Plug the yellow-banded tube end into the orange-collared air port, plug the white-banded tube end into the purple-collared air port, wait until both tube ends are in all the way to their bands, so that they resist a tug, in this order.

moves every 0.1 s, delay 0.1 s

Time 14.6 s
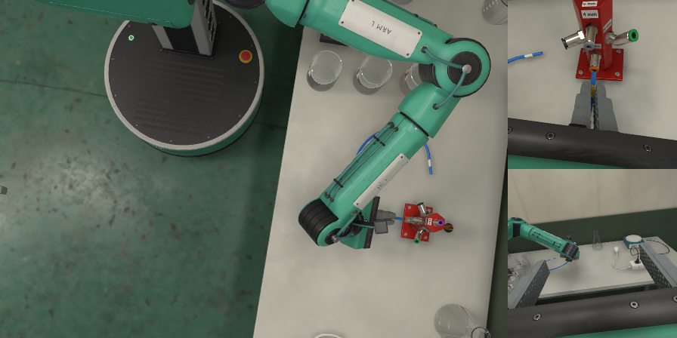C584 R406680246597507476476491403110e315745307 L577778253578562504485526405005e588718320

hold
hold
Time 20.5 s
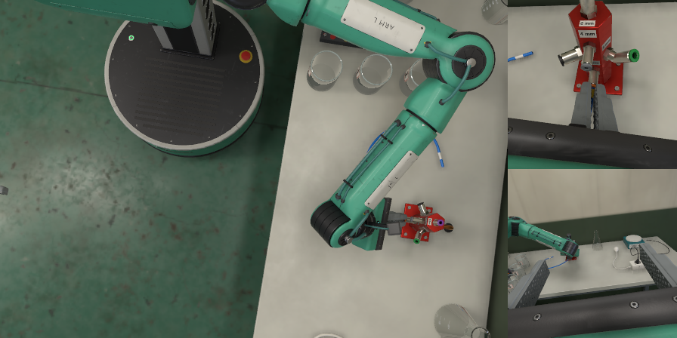C584 R407680246597507476476491403110e315745307 L583777252579561504485525404005e590716322

hold
L495499502501500501521
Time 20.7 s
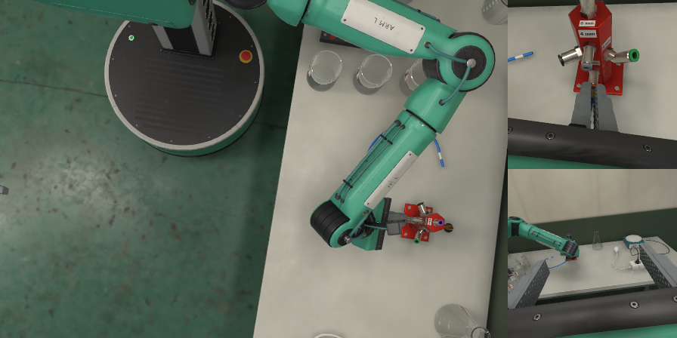C584 R407680246597507476476491403110e315745307 L583777252579561504485525404004e590716322

hold
hold
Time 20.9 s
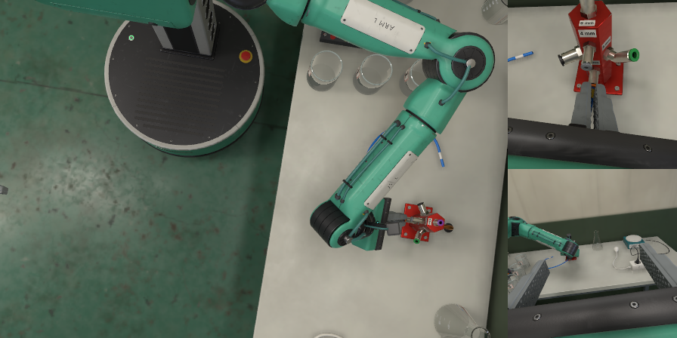C584 R406680246597507476476491403110e315745308 L582778252579562505485526405025e589717322

R499499501
L497494501
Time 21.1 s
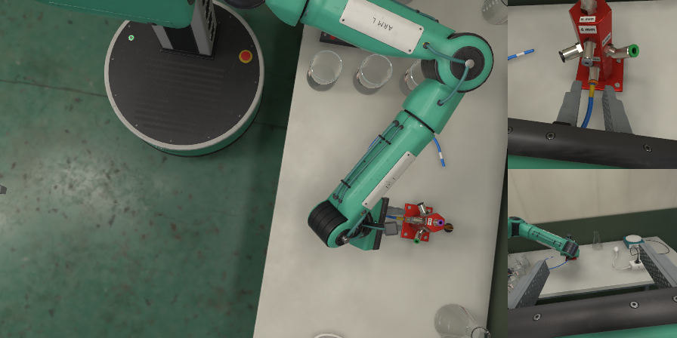C584 R406680246597507476476491403110e315745308 L582777252578562505485526405026e589717322

L493486500
R499499502 L497480505
